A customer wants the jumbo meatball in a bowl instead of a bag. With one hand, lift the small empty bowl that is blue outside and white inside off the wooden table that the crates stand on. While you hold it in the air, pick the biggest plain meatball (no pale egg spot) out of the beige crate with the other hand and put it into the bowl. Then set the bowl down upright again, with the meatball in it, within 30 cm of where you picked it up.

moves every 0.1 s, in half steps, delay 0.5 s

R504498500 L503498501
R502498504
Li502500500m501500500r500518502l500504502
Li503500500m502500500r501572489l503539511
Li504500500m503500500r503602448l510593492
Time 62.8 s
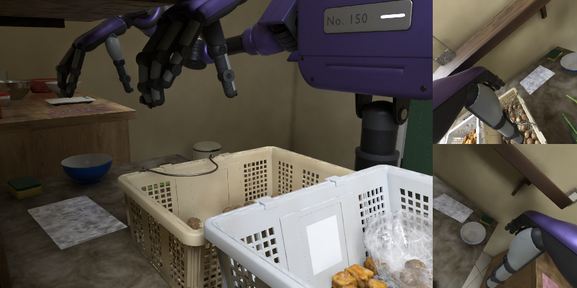C515 R402532555500600500418500443168t526481716i537682718m507683719r478684713l451681680e478506678 L487522443500600500582500557168t526519716i537318718m507317719r478316713l451319680e586455364

Lm503500500r504584408l513604443
Lr504537427l508563421
Ll502515441
Ll500499479
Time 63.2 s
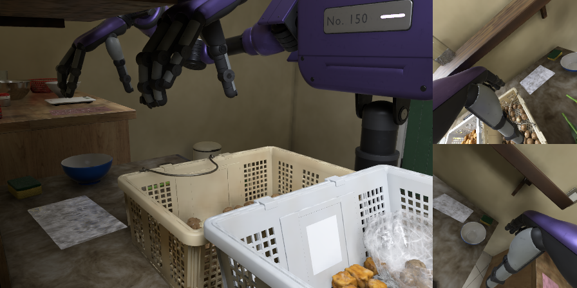C515 R402532555500600501418501443168t526481716i537682718m507683719r478684713l451681680e478506678 L487522443500600500582500557168t526518716i539318718m508317719r478348714l452332686e586455364

Lr500500496l501500496
Lr500500496l501500497
Ri502500500m501500500r500482502l500496502 Lr500500496
Ri503500500m502500500r501428488l503461511 Lr500500497l501499497
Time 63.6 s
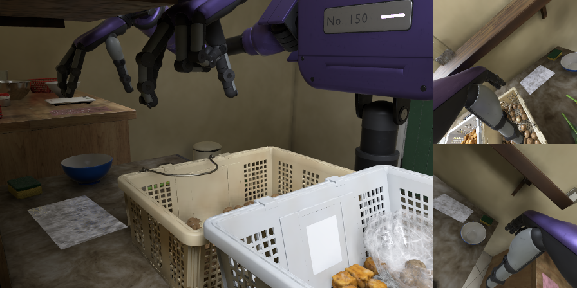C515 R402532555500600501418501443168t526481716i537682718m507683719r478684713l451681680e478506678 L487522443500600500582500557168t526519716i541318718m511317719r483431624l462434613e585455364

Ri504500500m503500500r503398448l510407492 Lr500499498l500499498
Rm503500500r504417408l513396443 Lr500499498l500499498
Rr503464422l508437421 Lr500499498
Rr501494461l502485441
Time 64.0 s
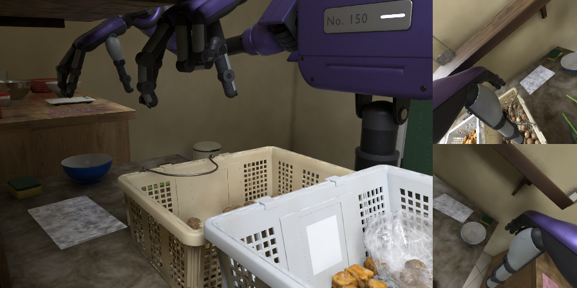C515 R402532555500600501418501443168t526482716i537682718m507683719r478679714l451679681e478506678 L487522443500600500582500557168t526519716i541318718m511317719r483431619l463433607e585455364

Rl500502479 Lr500499499
Rr501501497
Rl501500497e482534468
Re478548459
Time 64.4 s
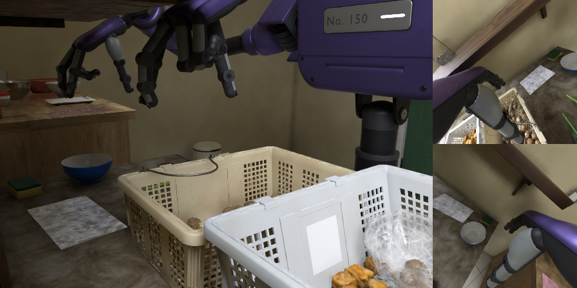C515 R402532555500600501418501443168t526481716i541682718m511683719r482570626l463565631e478506678 L487522443500600500582500557168t526519716i541318718m511317719r483431616l463432605e586455364

Rl501500497e477560451
Rl501501498e475562446
Rl500501498e476564443
Rl500501498e474564439
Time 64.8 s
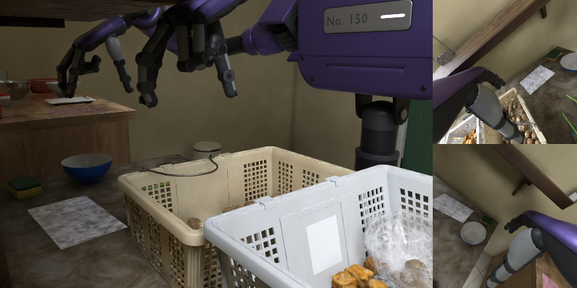C515 R402532555500600500418500443168t526481716i541682718m511683719r483571616l463567609e478506677 L487522443500600500582500557168t526519716i541318718m511317719r483430616l463432605e586455364

Re475564437
Re476562434
Re476556434
Re477554431
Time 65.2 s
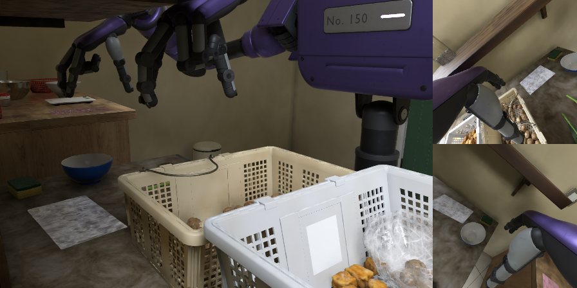C515 R402532555500600500418500443168t526481716i541682718m511683719r483571616l463568605e477515673 L487522443500600500582500557168t526519716i541318718m511317719r483430616l463432605e586455364

Rt500502501i500497501m500498500e478552433 Lt500498500i500503501m500502500
R506506499497496503500t500510502i500487501m500490500e495548459 Lt500490502i500513501m500510500
R513516499491492510500t500511501i500486501m500488500e520546491 Lt500485502i500514501m500512500
R519524498488490514500t500513501i500489500m500488500e537562499 Lt500487501i500511500m500512500
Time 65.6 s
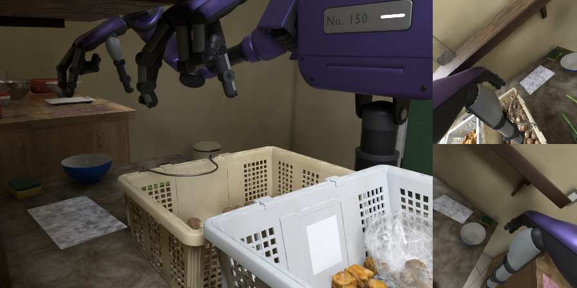C515 R402532555500600499418499443168t526481716i541682718m511683719r483571616l463568604e476526666 L487522443500600500582500557168t526519716i541318718m511317719r483430616l463432605e586455364

R521526498487490514500t500511500i500490500m500488500e543588479 Li500510500m500512500
R522530495484490513500t500511500i500489500m500488500e547606458 L503500501i500511500m500512500
R521532493484490513500t500510500i500490500m500488500e553600462 Li500510500m500512500
R524534494485488515500t500510500i500490500m500488500e561584476 Lt500497498i500510500m500512500
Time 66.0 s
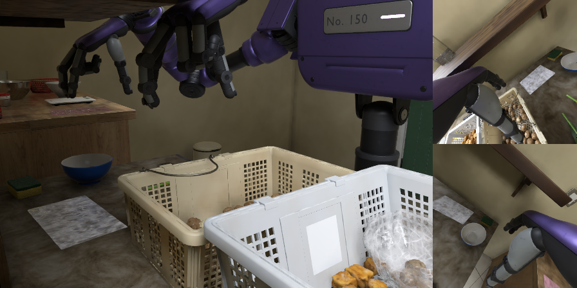C515 R402534554496600495420494441155t527491718i541669720m511674719r483571616l463568604e479537663 L487522443500600500582500557156t526510718i541331720m511326719r483430616l463432605e586455364

R525534493483486516500t500510500i500490500m500488500 Lt500490500i500510500m500512500
R527538491481486517500t500510500i500490500m500488500 Lt500488500i500510500m500512500
R527544491477486518500t500509500i500489500m500488500 Lt500488500i501511500m500512500
R529544492476484521500t500509500i500489500m500488500 Lt500489500i501511500m500512500
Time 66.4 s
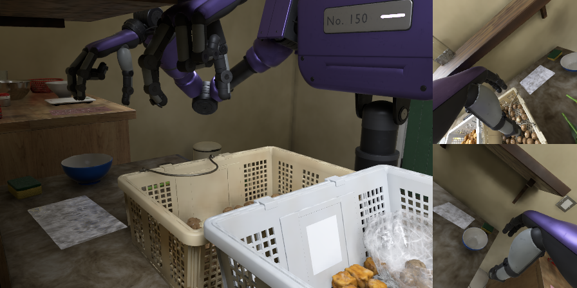C515 R406540553484597481426476437127t527505718i541656720m511659719r483571616l463568604e494559660 L487522443500600500582500557133t526502718i541344720m511341719r483430616l463432605e586455364

R527544493476484521500t500509500i500488500m500488500 Lt500489500i500512500m500512500
R523542492476484519500t500510500i500488500m500488500 Lt500489500i500513500m500512500
R520542491476484519500t500510500i500488500m500488500e580550459 Lt500489500i500513500m500512500
R517540493476484519500t500510500i500494500m500495500e569544453 Lt500489500i500512500m500511500
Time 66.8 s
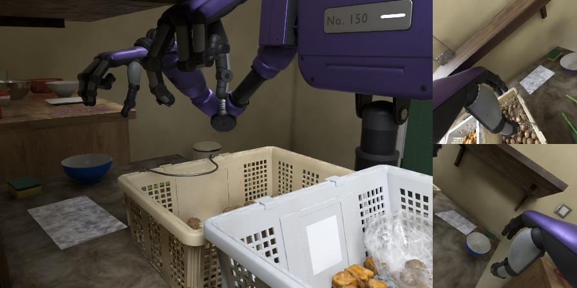C515 R410547550473589464439456435099t527517718i541643720m511643719r483571616l463568604e516578658 L487522443500600500582500557106t527490718i541357720m511357719r483430616l463432605e586455364

R515542489477486517500t500510500i500496500m500496500e553536451 Lt500489500i500507500m500505500
R511552480482492510500t500502499i500497499 Lt500489500m500504500
R504562470493496503500t499500500i500498500m500499500 Lt500489500
R497554468t500502500i500499500m500499500 Lt500499500i500501500m500501500
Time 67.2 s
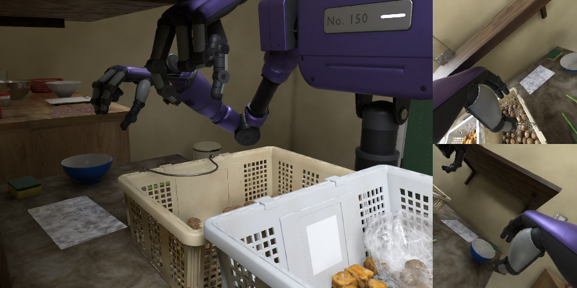C515 R414555548464575445457434438071t527529718i541627720m511627719r483571616l463568604e541591653 L487522443500600500582500557076t526476718i542374720m511373719r483430616l463432605e586455364

R494536476501498497500t500511499i500496500m500496499r500500496l501501497 Lt500494499i499504499m500504499r500500497l501499498
R498514490t500505500i501500500m501500500r499500500l501500500 Lt500495500i500500499m501500500r499500500l501500500
R501502497m500501500l500500501 Lt500493499i500502499m500502499r500500499l500500499
Ri500503500r500500502 Lt499500500i500498500m500498500r500500501l500500501
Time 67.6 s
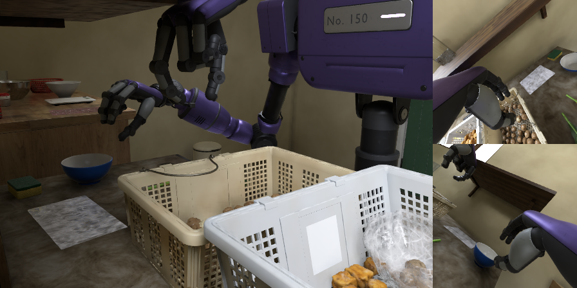C515 R416566543460564434468423445061t527536718i541622719m511623719r483571616l463568604e555598644 L487522443500600500582500557055t527462718i542381720m511381719r483430616l463432605e586455364

Rt500499500 Lt499500500r500500501
hold
hold
R503496501 L503496503
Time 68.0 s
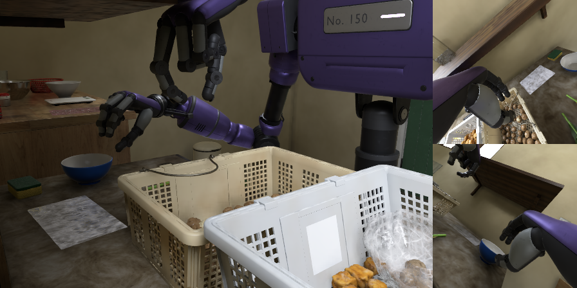C515 R415571540462564433468423444054t526542718i542622720m511622719r482571615l463568604e554599642 L487522443500600500582500557047t527456717i541382719m511382719r482430615l463432604e586455364

hold
L503496503
L503498503
hold
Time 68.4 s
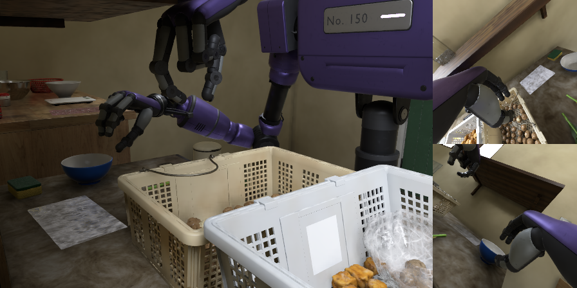C515 R415571540462564434468424444056t526541718i541623719m511623719r483571616l462569604e554599643 L487522443500600500582500557048t526456717i541381719m511381719r483430616l462431604e586455364

Rt500502500i500498500m500499500
R499506498t500510500i500490500m500490500
R494518492t500512500i500488500m500488500
R490530482t500511500i500488500m500488500
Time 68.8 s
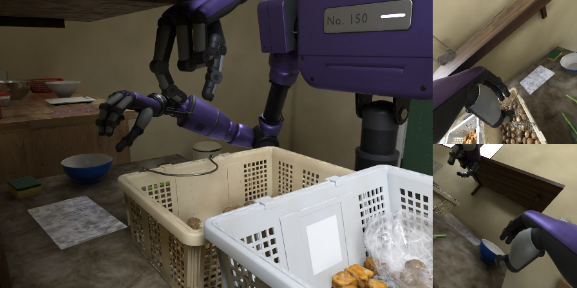C515 R415570540462565434468424444056t526541718i541623719m511623719r483571616l462569604e554599643 L487522444500600500582500557048t526456717i541381719m511381719r483430616l462431604e586455364

R488536477498502501500t500503499i500498499m500499499r500500499l501500499
R487540475t500499500i500499500m500499500r500499500l501500500
R488540477t500500499i500499500m500499500
R488534483t501509498i499494499m500494499r500500497l500500497
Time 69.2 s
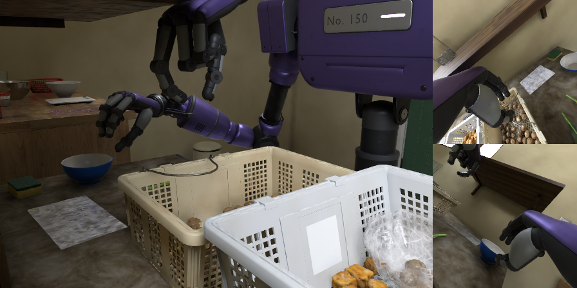C515 R415572539462565434468424444039t526549718i541614720m511614719r483571616l462569604e554599642 L487522444500600500582500557048t526456717i541381719m511381719r483430616l462431604e586455364

R492526486t501518496i499490498m500491497r500500495l501500495
R495518489t499497501i500501500m500500501r500500499l501500500
R496512491t499494502i501503501m500502501r500500503l500500503
R498508494t500498500i500501500m500500501r499501500l500501500
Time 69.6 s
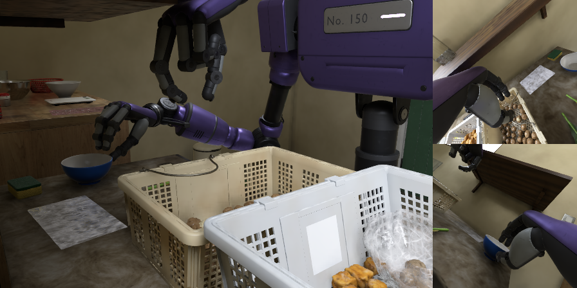C515 R411581533462564433468423445031t526553717i541610719m511610719r483570615l463568604e554601637 L487522444500600500582500557048t526456717i541381719m511381719r483430616l462431604e586455364

Rt501510498i499495499m500495498r500500495l501501496
Rt500499501i500501501m500501501r500500499l501500500
Rm500503501r500500504l500500503
Rt499495502i501501501m500501501l500499504
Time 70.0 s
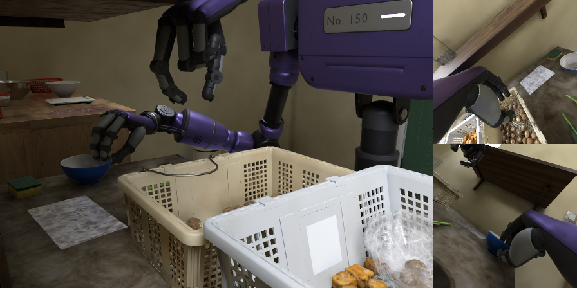C515 R410586530461564433468423445024t526557717i541607719m511607719r483570614l463568603e554602634 L487522444500600500582500557048t526456717i541381719m511381719r483430616l462431604e586455364

Rt500503500i500495500m500495500 L509504501500504500500
Rt500505500i500494500m500495500 L521510498500510500500
Rt500505500i500494500m500495500 L532518493500514500500
Rt500504500i500494500m500495500 L538522488500518500500
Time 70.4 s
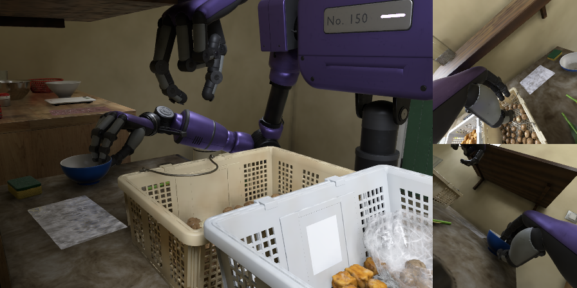C515 R409587530461564434468423445022t526558717i541607720m511607719r483570613l463569602e554602634 L487522444500600500582500557048t526456717i541381719m511381719r483430616l462431604e586455364

Rt500504500i500494500m500495500 L539526490503520501500
Rt500504500i500499499m500501500 L539526490502520499500
Rt500501499i500497499m500499499 L542526491501520497500
Rt501509497i499494498m500495498r500501497l501501497 L542526491502520499500
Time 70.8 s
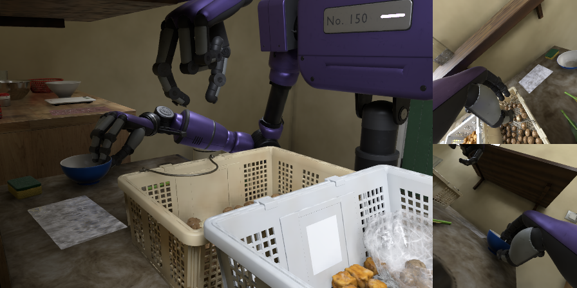C515 R409587530461564434468423445014t526561718i541601720m511602719r483570616l463568604e554602634 L490524443500600499586500551048t526456717i541381719m511381719r483430616l462431604e589457360

Rt501516495i498489497m499489496r500500495l501501495 L541524489502520499500e550534459
Rt502521493i497488496m499489495r500500495 L541526489501520497500e546532465
Rr500500495l501501496e485504485 L541526489501520497500e549534466
Rt502522493r500501495l501501496 L542526491501520497500
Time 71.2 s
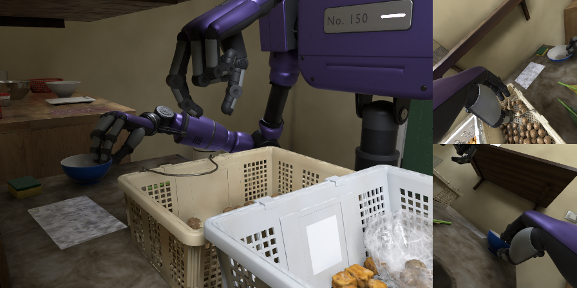C515 R409587530461564434468423445009t527564718i542599720m511600720r483570616l463568604e554602634 L499531440500600499593501537048t526456717i541381719m511381719r483430616l463431604e598463351

R503488501t502521493r500501495l501501496 L541522489502520499500
R505478502r499501495l500501496 L541526489502520499500
R509458501r499501495l500501496 L539526490502518499500
R516438497 L541526489502518499500
